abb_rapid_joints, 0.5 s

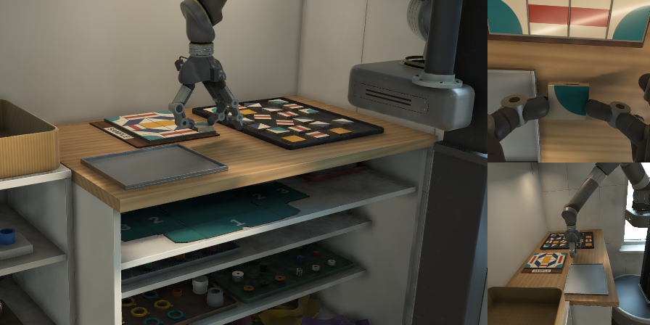R joints -52 48 -33 102 22 49 80, 550 244 58, -1 -3 -100, -3 -100 3, 41, tips 0 -34 158, 30 94 176, 0 30 160, -30 94 176. Torso joints 765. Base. Camera -820 1243 498, 73 -61 -30, -63 -78 4
MoveAbsJ [-52.4,47.8,-33.2,101.8,22.2,49.3,79.7], vmax, fine, tool0;
g_MoveTo 40.9;
Set_thumb [0.0,-34.4,158.3];
Set_index [30.3,94.4,176.3];
Set_middle [0.0,29.9,160.5];
Set_ring [-30.3,94.4,176.3];
Set_torso [764.8];
Set_base [0.0,0.0,0.0];

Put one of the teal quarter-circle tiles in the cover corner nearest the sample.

MoveAbsJ [-58.0,53.6,-32.6,94.1,22.0,51.8,87.2], vmax, fine, tool0;
g_MoveTo 26.0;
Set_thumb [0.0,-26.4,155.2];
Set_middle [0.0,17.9,155.5];
